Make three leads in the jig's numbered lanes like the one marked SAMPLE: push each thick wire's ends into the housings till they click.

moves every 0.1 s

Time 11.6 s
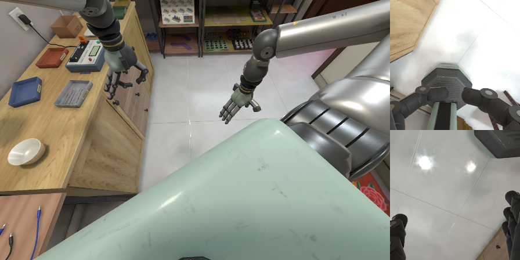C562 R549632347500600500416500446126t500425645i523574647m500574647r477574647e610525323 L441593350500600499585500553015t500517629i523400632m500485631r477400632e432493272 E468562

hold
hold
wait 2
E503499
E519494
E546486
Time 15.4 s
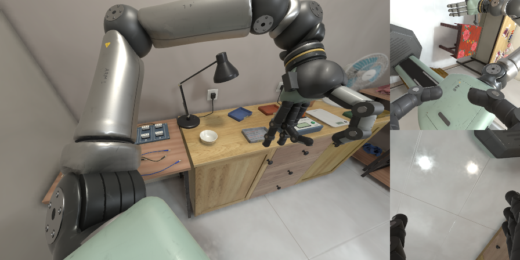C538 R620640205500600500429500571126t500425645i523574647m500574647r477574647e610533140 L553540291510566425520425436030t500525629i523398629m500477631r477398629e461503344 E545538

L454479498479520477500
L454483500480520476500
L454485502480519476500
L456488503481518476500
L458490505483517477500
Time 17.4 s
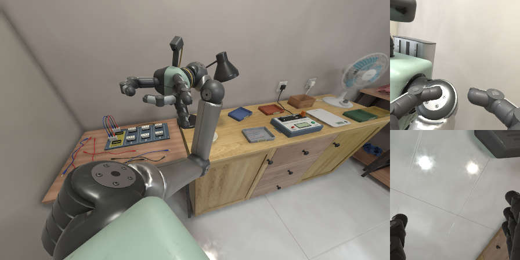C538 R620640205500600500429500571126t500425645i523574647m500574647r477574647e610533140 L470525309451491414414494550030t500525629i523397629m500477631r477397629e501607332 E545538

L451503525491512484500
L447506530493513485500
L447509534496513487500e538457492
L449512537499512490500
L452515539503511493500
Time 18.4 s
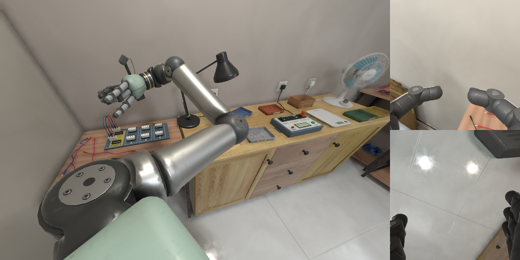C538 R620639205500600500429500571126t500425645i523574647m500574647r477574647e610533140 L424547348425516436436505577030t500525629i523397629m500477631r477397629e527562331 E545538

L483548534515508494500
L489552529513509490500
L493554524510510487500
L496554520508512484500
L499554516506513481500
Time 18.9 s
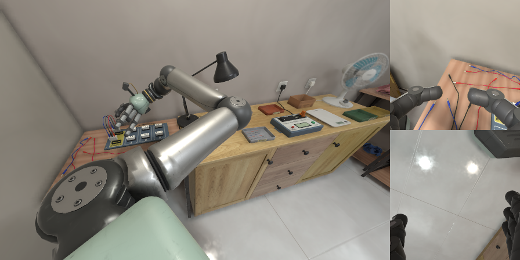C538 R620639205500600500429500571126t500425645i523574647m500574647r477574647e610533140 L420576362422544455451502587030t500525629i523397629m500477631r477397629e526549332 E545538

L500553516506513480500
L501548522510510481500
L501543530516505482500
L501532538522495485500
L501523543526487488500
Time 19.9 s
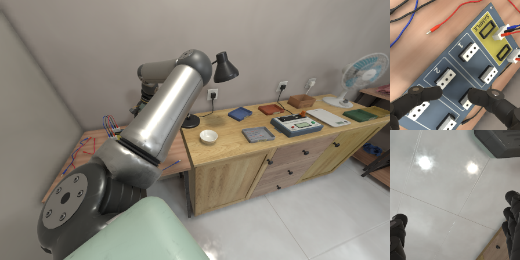C538 R620639205500600500429500571126t500425645i523574647m500574647r477574647e610533140 L423608402460591496422468554030t500525629i523397629m500477631r477397629e498523346 E545538

L500515544523474484500
L500515544521473484500
L500515544520473483500
L500515544518473481500
L500516543516474481500
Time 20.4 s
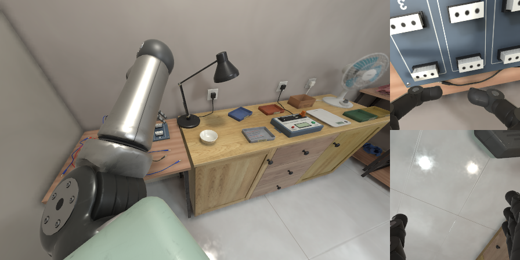C538 R620639205500600500429500571126t500425645i523574647m500574647r477574647e610533140 L425618430489597521401491491030t500525629i523397629m500477631r477397629e471518352 E545538

L500517541513477482500
L500517533509483486500
L499517520505491492500
L499516508502497497500
L500509501
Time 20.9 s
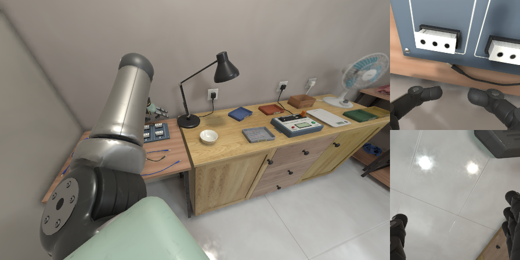C538 R620639205500600500429500571126t500425645i523574647m500574647r477574647e611533140 L426627443501595531405511470030t500525629i523397629m500477631r477397629e455526356 E545538

hold
hold
hold
L499499499
hold
L499504501
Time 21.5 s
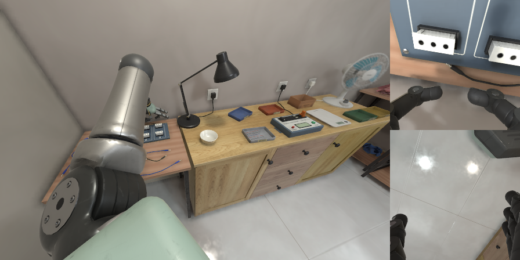C538 R620639205500600500429500571126t500425645i523574647m500574647r477574647e610533140 L426627443501595531405511470030t500525629i523397629m500477631r477397629e454527356 E545538

L499510503
L498516504
L498519504
L499518502
L501515500
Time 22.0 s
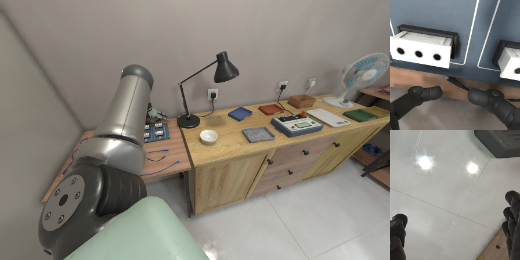C538 R620639205500600500429500571126t500425645i523574647m500574647r477574647e611533140 L425637445501595531405510470030t500525629i523397629m500477631r477397629e452534358 E545538

L503508500
L505502502
L505499504
L504499505500501500500
L503499507500502500500
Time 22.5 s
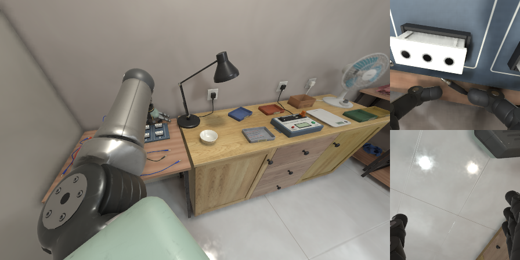C538 R620639205500600500429500571126t500425645i523574647m500574647r477574647e610533140 L427639448501595531405510471030t500524629i523397629m500477631r477397629e452537359 E545538

L502499507501502500500
L502499506501502500500
L503499505500503500500
hold
hold
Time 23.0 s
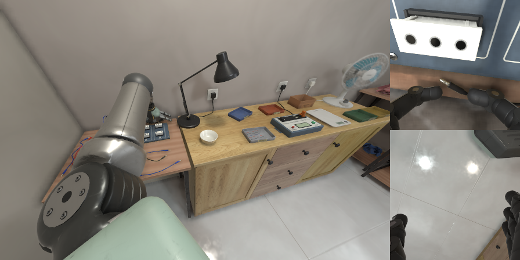C538 R620639205500600500429500571126t500425645i523574647m500574647r477574647e610533140 L429639451502595531404510475030t500524629i523397629m500477631r477397629e450541359 E545538

L500498499
hold
hold
L500499499
L501499499
L502499498
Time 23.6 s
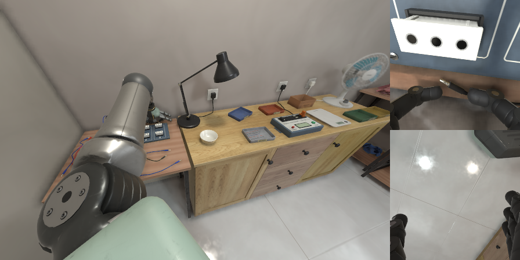C538 R620639205500600500429500571126t500425645i523574647m500574647r477574647e610533140 L429639451502595531404510475030t500524629i523397629m500477631r477397629e450541359 E545538

hold
L501499498
hold
hold
L500500499499500502500
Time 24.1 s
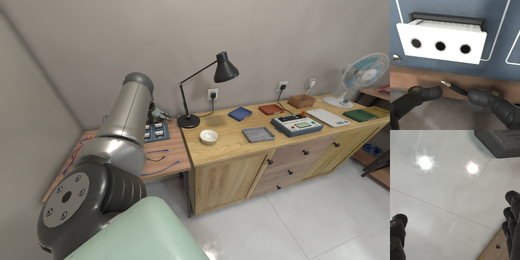C538 R620639205500600500429500571126t500425645i523574647m500574647r477574647e610533140 L429639450502595531404510475030t500524629i523397629m500477631r477397629e451540359 E545538

L500502500497499504500t500498500m500502500
Lt500495500m500505500
L500501499499500501500m500505500
Lm500505500
Lm500505500
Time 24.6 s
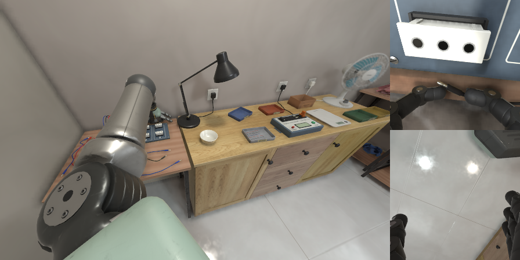C538 R620639205500600500429500571126t500425645i523574647m500574647r477574647e611533140 L429639450498596528404505474021t500521628i523397629m500482631r477397629e452542360 E545538

Lt500498501m500505500
Lt500501500m500502499
Lt500498499i500504503m500505497r500504503
Lt500495498i500506505m500508496r500506505
Li500506505r500506505
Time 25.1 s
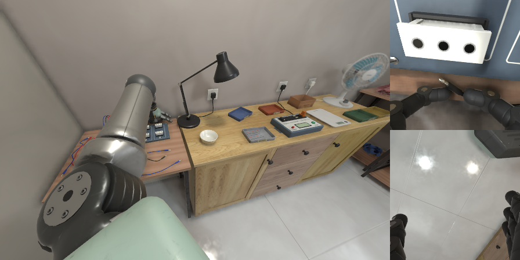C538 R620639205500600500429500571126t500425645i523574647m500574647r477574647e610533140 L429639450498596528404505474012t500519628i523400631m500489628r477400631e452542360 E545538

Lt500495499i500506505r500506505
Lt500496499i500506505m500504499r500506505
Lt500496499i500506505m500504499r500507505
Lt500496499i500506505r500507504
Lt500496499m500505499r500507504
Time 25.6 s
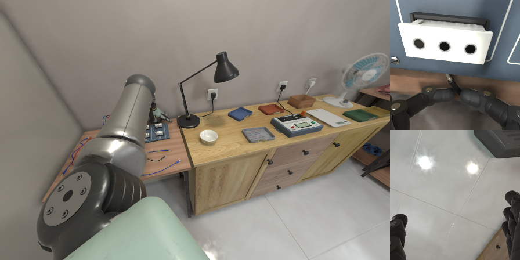C538 R620639205500600500429500571126t500425645i523574647m500574647r477574647e610533140 L429639450499596528404506474005t500515628i523402633m500492628r477410639e452542360 E545538

Lt500495498i500506505m500506498r500507504
Li500507505r500507504
Li500508506r500507504
L500500498500498501500t500497499i500508506m500505498
L501500497500497501500m500504498r500502501
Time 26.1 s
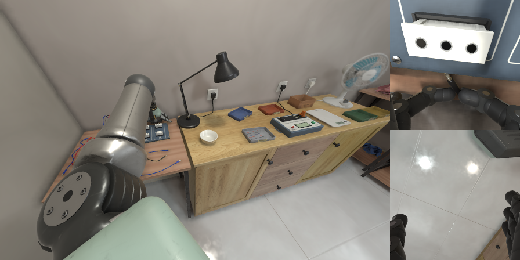C538 R620639205500600500429500571126t500425645i523574647m500574647r477574647e610533140 L430639450499596528404507474003t500514628i523404635m500493630r477420644e452542360 E545538

L503501496500496501500t500498499i500504503m500503498r500498499
L503501496500496501500t500498499i500502502m500503498r500495497
L504501496500496501500i500501501m500503499r500493496
L504501497500497502500i500499499m500503499r500493496
L504500497500498502500r500494496
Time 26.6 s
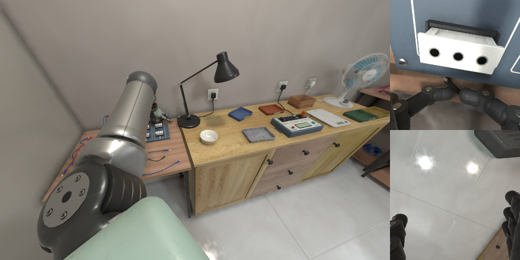C538 R620639205501600500429500571126t500425645i523574647m500574647r477574647e611533140 L431639449498596528406507468005t500514629i523405636m500491631r477414641e455539360 E545538

Li500499499r500495497
L502501498t500498499i500498498r500495497
Lm500503498
Li500498498r500497498
Lt500498500i500497498m500502499r500496497
Lt500499500i500494495m500499499r500493495
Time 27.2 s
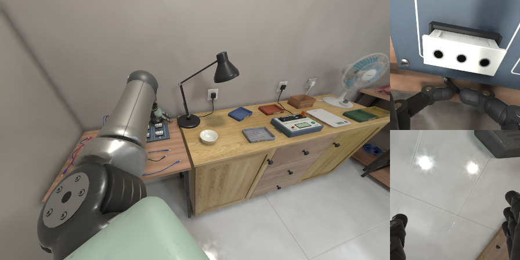C538 R620639205500600500429500571126t500425645i523574647m500574647r477574647e611533140 L431639449497596528406507467005t500514629i523406636m500491631r477406636e455539360 E545538

Li500493494m500497499r500491493
Li500495496m500497499
Li500495496m500497500
Li500496496m500498500
L502500498i500496496
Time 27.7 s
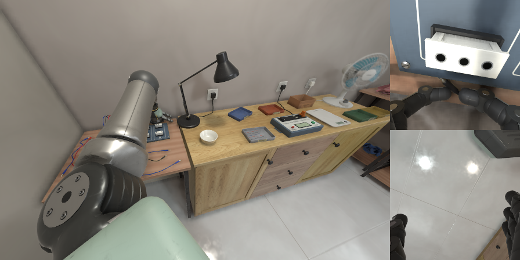C538 R620639205500600500429500571126t500425645i523574647m500574647r477574647e610533140 L431639449496596528406506467008t500514629i523400631m500488630r477398630e456539360 E545538

L503500498500499500500
L504499497i500497498
L505499496500499500500t500500501
L504499496500499501500i500497497
L503499497500499501500t500500501
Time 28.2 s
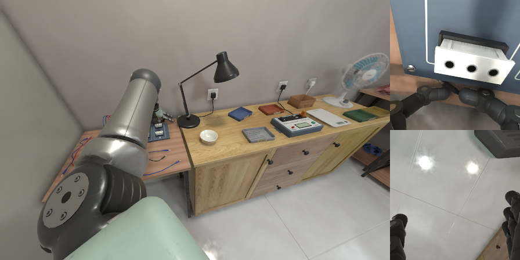C538 R620639205500600500429500571126t500425645i523574647m500574647r477574647e611533140 L433639448495596528407506465010t500514629i523398630m500486631r477398630e458537359 E545538

L503499497i500499499m500501500
hold
Lm500502500
Lm500502499
L501500498500501500500t500498499m500501499
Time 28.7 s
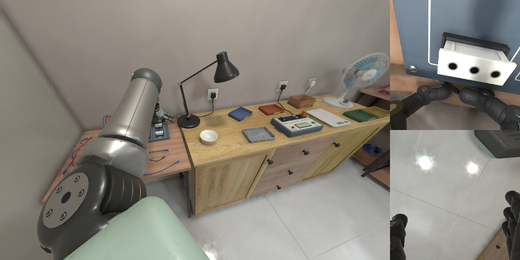C538 R620639205500600500429500571126t500425645i523574647m500574647r477574647e610533140 L433639448495596528407505464010t500514630i523397629m500486631r477398630e459537359 E545538

L501500500500507500500m500504498
L501500502500513500500t500496498i500504503m500506497r500502501
L501499503500518500500i500506505r500503503
L501499504500521500500t500497498r500505504
L501499504500522500500i500504503m500506497r500506505
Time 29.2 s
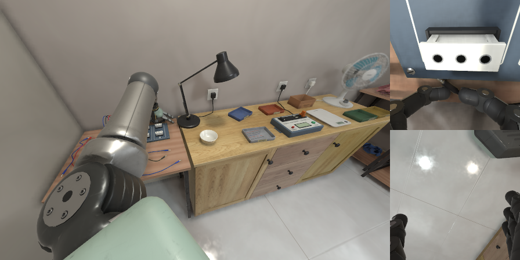C538 R620639205500600500429500571126t500425645i523574647m500574647r477574647e610533140 L434639450502596528401505488009t500514629i523402633m500487631r477401632e454541360 E545538

L501499504500522500500t500496498i500505504m500507497
L502499503500521500500i500506504m500507496r500505503
L502499501500519500500t500495497i500506504m500508496r500504503
L502499498500512500500t500494497i500507505m500508496r500505503
L502500496501505500500m500509495r500507504
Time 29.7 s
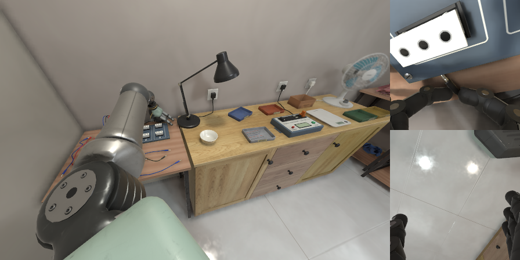C538 R620639205500600500429500571126t500425645i523574647m500574647r477574647e611533140 L435639452511596526402506521005t500513629i523405635m500490630r477408637e446549360 E545538

L503500495501502501500t500494496i500507504r500507504
L504500494500502501500t500495497i500507504m500507496r500507504
L504501493t500496498i500507504m500505497r500507504
L502501495t500497499m500503498r500506503
L501501496t500498500m500502499r500502501
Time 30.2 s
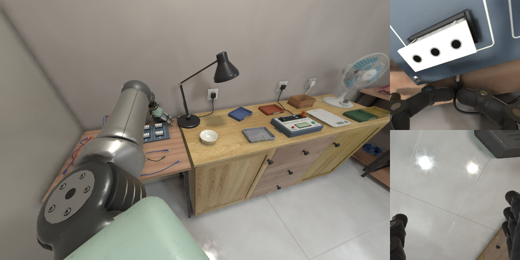C538 R620639205500600500429500571126t500425645i523574647m500574647r477574647e610533140 L437638450513596526403507522002t500511628i523410638m500491630r477419643e447547360 E545538

Lt500499500i500503502m500501499r500497499
Li500502502m500501500r500494497
Li500500501r500492495
Lt500499500i500497499m500499500r500492495
Li500496497r500492495
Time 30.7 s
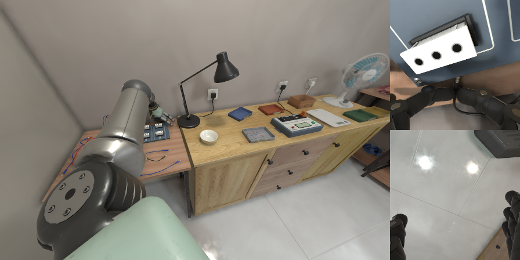C538 R620639205500600500429500571126t500425645i523574647m500574647r477574647e611533140 L437638450513596525403507522002t500511629i523408638m500491630r477411639e448546360 E545538

Li500496497m500501500r500493495
Lt500501501i500495496m500499501r500489491
Li500494495
Lt500501500i500493494
Li500493494r500497498
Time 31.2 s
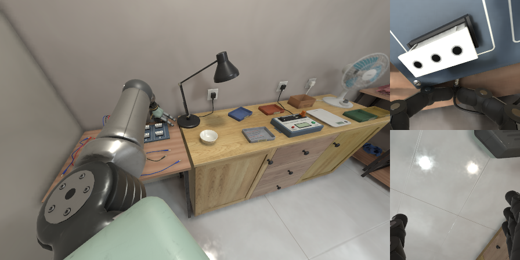C538 R620639205500600500429500571126t500425645i523574647m500574647r477574647e610533140 L437639450512596526403506523003t500512629i523400631m500490631r477399630e449546360 E545538

L500499499i500496497
Li500499499
Lt500499500i500501501m500501500
Lt500496500m500504500
L500499500t500495500m500505500
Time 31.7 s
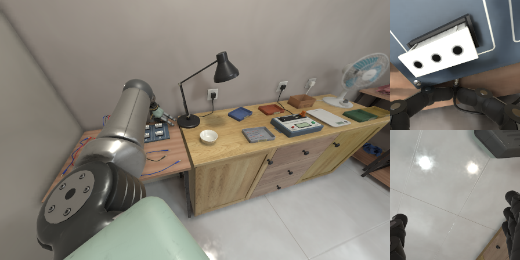C538 R620639205500600500429500571126t500425645i523574647m500574647r477574647e610533140 L437639450512596526403506523002t500511629i523397629m500491631r477397629e449546360 E545538

Lt500500499m500501499
Lt500497497i500503503m500506495r500502501
L499497499t500495497i500505505m500509495r500503503
L499491499i500506505m500509495r500506505e500500500
L499486496t500494497i500506505r500506505
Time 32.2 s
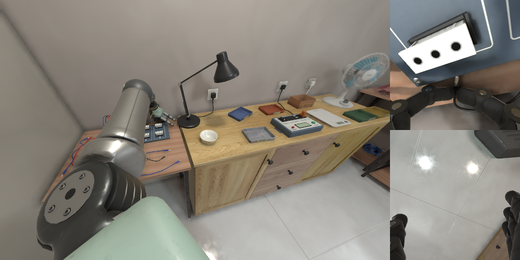C538 R620639205500600500429500571126t500425645i523574647m500574647r477574647e611533140 L437638450512596526403506523002t500511629i523401633m500491631r477400631e449546360 E545538

L499484493t500493496i500506504m500510494r500506505
L499484492i500506505m500511494r500503503
L498487492t500492495i500506504m500512493r500502501
L498492494i500507504r500502502
L499496497i500505503m500513492r500505503
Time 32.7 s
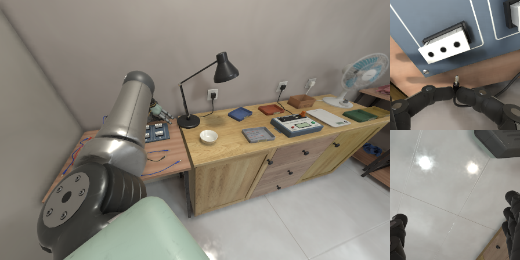C538 R620640205500600500429500571126t500425645i523574647m500574647r477574647e611533140 L436631447512596526403506523001t500511630i523411639m500491631r477409638e452539359 E545538

Li500506503r500506504
Li500507504
Lr500505503
Li500505503r500503501
hold
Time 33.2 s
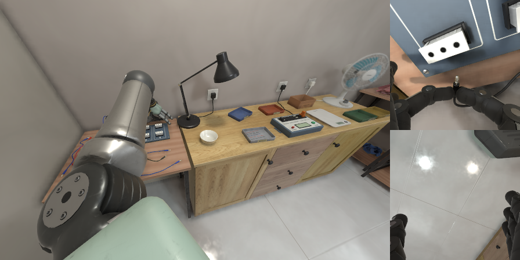C538 R620639205500600500429500571126t500425645i523574647m500574647r477574647e611533140 L436631447512596526403506523001t500511630i523419644m500492631r477416643e452539359 E545538

Lr500502501
Lr500504502
hold
hold
hold
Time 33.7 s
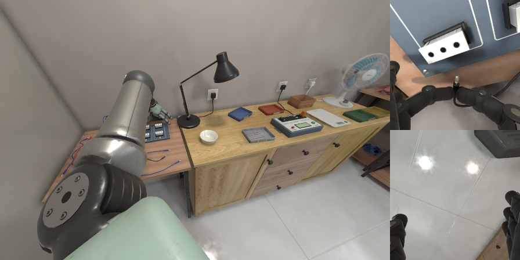C538 R620639205500600500429500571126t500425645i523574647m500574647r477574647e611533140 L436631447512596526403506523001t500511630i523421645m500492631r477420644e452539359 E545538

Li500500499r500502501
hold
hold
L499492496501500501500i500501500
L497482493503500502500
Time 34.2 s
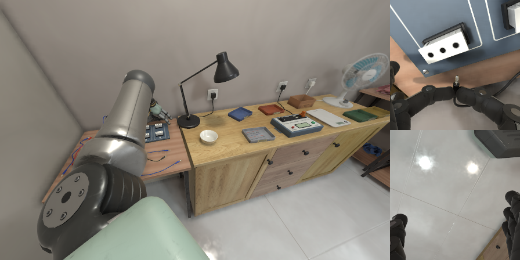C538 R620639205501600500429500571126t500425645i523574647m500574647r477574647e611533140 L436630446511596526403505523001t500511630i523421644m500492631r477422645e453537359 E545538

L496470489504500503500
L494461486505500504500
L493456484507500505500
L493453483507501505500
L493451484507501505500
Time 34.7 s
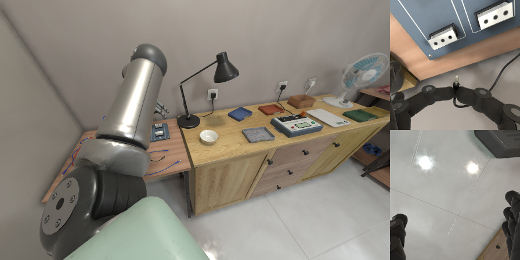C538 R620640205500600500429500571126t500425645i523574647m500574647r477574647e610533140 L433609440504593537403495524001t500511630i523422645m500492631r477422645e467519353 E545538

L494452486507501505500t500490493m500514491
L495451487507502506500t500492494m500513492
L496451488506503506500
L497451489506503505500
L497450490506504505500
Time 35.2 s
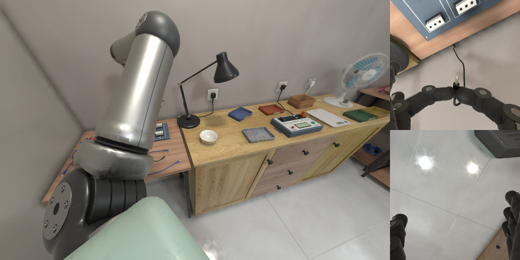C538 R620640205500600500429500571126t500425645i523574647m500574647r477574647e610533140 L430585434498588548405483526001t500511630i523422645m500492631r477422645e478504342 E545538

L499451489506505505500
L502452486507507506500
L508456481507510506500
L515460475506514506500
L521471470505517506500
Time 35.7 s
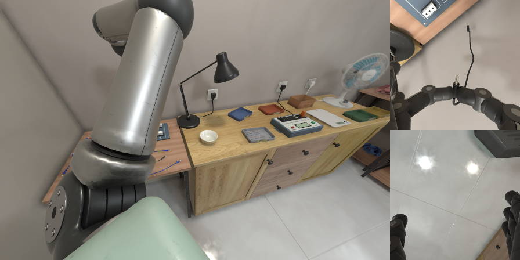C538 R620640205500600500429500571126t500425645i523574647m500574647r477574647e610533140 L433558425498580560413468539001t500511630i523422645m500492631r477422645e487494329 E545538

L526483466505520505500t500490493m500514491
L530493464503521504500t500489492m500517489
L531501464501521504500t500487491m500519487e512490477
L530511467498521504500t500486490m500521485e504487477
L529520469495520503500t500484489m500523483e499489482
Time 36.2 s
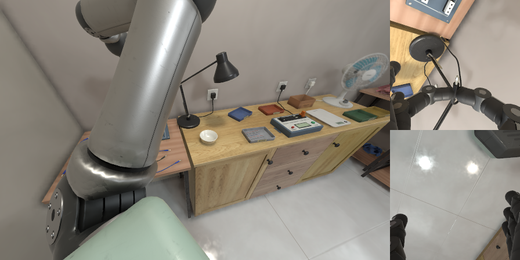C538 R620640205500600500429500571126t500425645i523574647m500574647r477574647e610533140 L450555406514578561437460567001t500510630i523422645m500491631r477422645e494488316 E545538

L524529474490517503500t500484487m500525481e496493491
L518537480487514503500m500524482e497501505
L507542484485511502500t500485488m500523483e496509518
L496544486485508502500t500486489i500501501m500521485r500501500e492513526
L485543486486506501500t500490492i500503502m500516490r500502501
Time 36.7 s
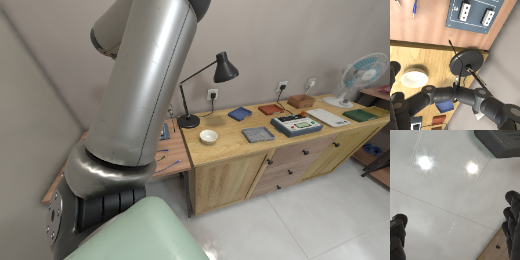C538 R620640205500600500429500571126t500425645i523574647m500574647r477574647e610533140 L458576395523590537458475587001t500510630i523422645m500491631r477422645e492489320 E545538

L477541486487504499500t500492494i500502501m500513493e476511529
L473540487488502498500i500501500r500501500e466506525
L471539488488501498500i500499500m500513492e464509525
L470538487489500498500t500491493i500498499m500514490r500499499
L469537487490500498500t500492494m500513492
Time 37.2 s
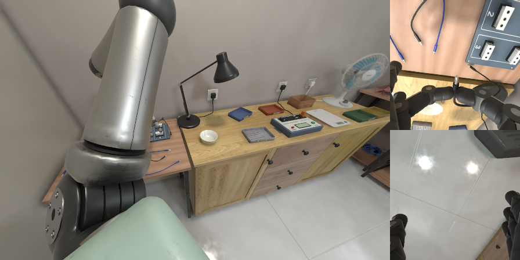C538 R620640205500600500429500571126t500425645i523574647m500574647r477574647e611533140 L444598387527595514461497592001t500510630i523423646m500491631r477424646e476495335 E545538

L469536488492500498500
L469536487493500499500
L468536486494500499500
L468537485496499499500
L468536485497499499500
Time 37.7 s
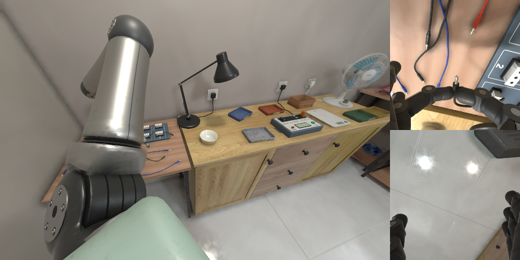C538 R620639205500600500429500571126t500425645i523574647m500574647r477574647e611533140 L427618380530596502461510592001t500510630i523423645m500491631r477423645e459508347 E545538

L468535485498499499500
L471532486
L474529487499499500500
L479523490
L485516492501498501500t500493495m500512493
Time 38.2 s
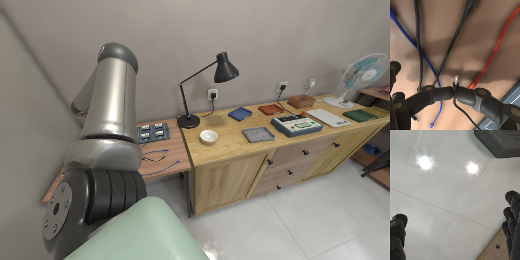C538 R620639205500600500429500571126t500425645i523574647m500574647r477574647e611533140 L412635373531595499460513591001t500510630i523423645m500491631r477423645e444521352 E545538

L492508495t500497498m500506497
L497502498t500501500m500501500
Lm500499500
Lt500501500
Lt500502500m500498500
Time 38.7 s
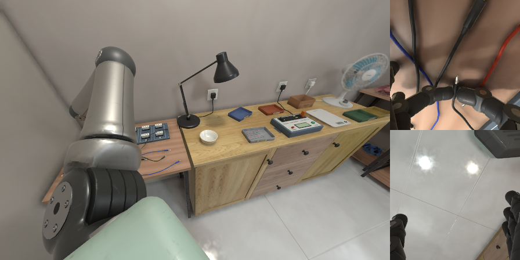C538 R620640205500600500429500571126t500425645i523574647m500574647r477574647e611533140 L410638372530595500459513590002t500511630i523421644m500491632r477423645e442522353 E545538

Lt500503500m500497500
Lt500505500i500498499m500495500r500495498
Lt500503499i500489495m500496499r500485492
Li500486492r500483491
Li500479486r500485490
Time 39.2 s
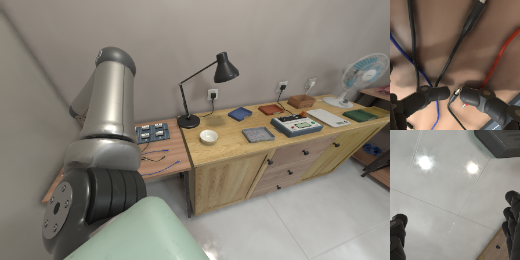C538 R620639205500600500429500571126t500425645i523574647m500574647r477574647e611533140 L410638372530595500459513590011t500515629i523412640m500486631r477410639e443522353 E545538

Li500486490r500489492
Lr500496496
Lr500493494
L500499499i500499499m500501500
Li500499499
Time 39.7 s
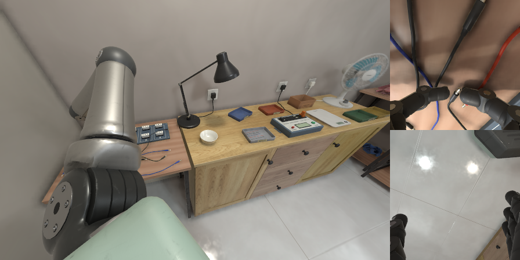C538 R620639205500600500429500571126t500425645i523574647m500574647r477574647e611533140 L410638372530595501459512590011t500515629i523398630m500486631r477398630e443522353 E545538

hold
Lt500501500m500499500
L500491498t500502500m500498500
L501480495500500501500
L503478487497502507500
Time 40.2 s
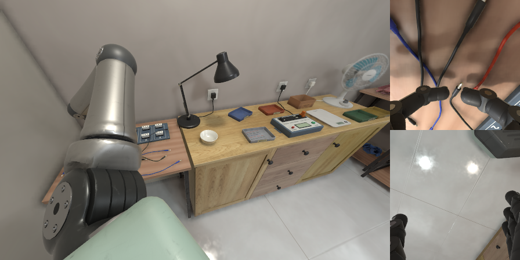C538 R620639205501600500429500571126t500425645i523574647m500574647r477574647e611533140 L410634371529596501459512590014t500516629i523397629m500485631r477397629e445520352 E545538

L505484478494503516500
L507489475491504522500
L508492476489505525500
L506494477489505527500e584518492
L505495477489505527500
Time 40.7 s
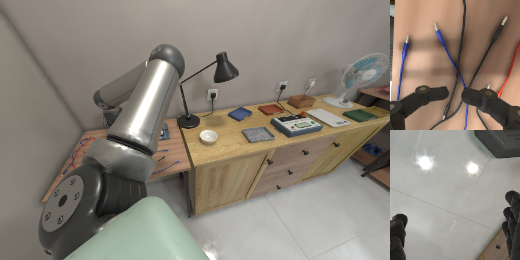C538 R620640205500600500429500571126t500425645i523574647m500574647r477574647e610533140 L412628359489598484461510592015t500517629i523397629m500485631r477397629e483522351 E545538

L505495478488505526500
L506496478488505527500
L506496478488505526500
L506496477488505526500
L505497476489504523500
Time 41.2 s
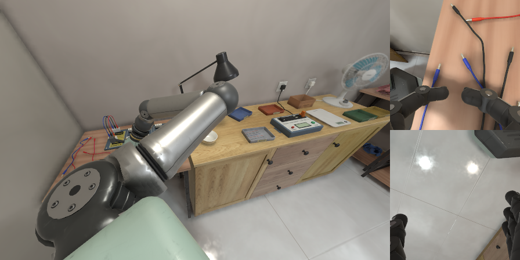C538 R620640205500600500429500571126t500425645i523574647m500574647r477574647e610533140 L415626346442575469465512593015t500517629i523397629m500485631r477397629e520544337 E545538

L505499474491503519500
L503505481494502512500
L501513490
L500512497
L499506500
